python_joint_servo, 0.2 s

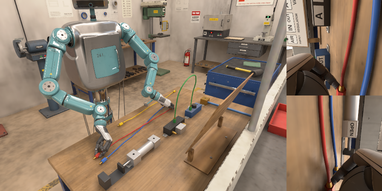R joints 31 37 -70 81 -21 -69 50, 475 -353 12, 15 -72 -68, 99 16 4, 4, tips 14 33 124, 16 59 125, 7 45 63. L joints 47 23 -94 72 -5 -85 64, 483 265 16, 7 73 -68, -100 4 -6, 14, tips 16 -25 124, 17 -62 126, 6 -45 64. Torso joints 438. Base. Camera 1095 -676 653, -62 65 -44, 73 68 -2
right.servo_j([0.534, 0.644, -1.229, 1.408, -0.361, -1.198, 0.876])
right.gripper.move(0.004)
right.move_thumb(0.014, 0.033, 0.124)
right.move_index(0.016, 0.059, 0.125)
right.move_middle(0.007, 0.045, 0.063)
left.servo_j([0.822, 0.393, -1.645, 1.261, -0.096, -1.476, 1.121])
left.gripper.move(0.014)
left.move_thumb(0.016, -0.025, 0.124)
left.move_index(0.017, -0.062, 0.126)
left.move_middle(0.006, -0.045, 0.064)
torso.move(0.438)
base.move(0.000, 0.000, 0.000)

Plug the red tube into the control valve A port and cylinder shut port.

right.servo_j([0.534, 0.643, -1.230, 1.403, -0.358, -1.193, 0.876])
right.gripper.move(0.000)
right.move_thumb(0.016, 0.050, 0.118)
right.move_index(0.019, 0.042, 0.119)
left.servo_j([0.823, 0.392, -1.645, 1.260, -0.095, -1.476, 1.120])
left.gripper.move(0.013)
left.move_thumb(0.015, -0.027, 0.124)
left.move_index(0.015, -0.066, 0.125)
left.move_middle(0.006, -0.043, 0.071)
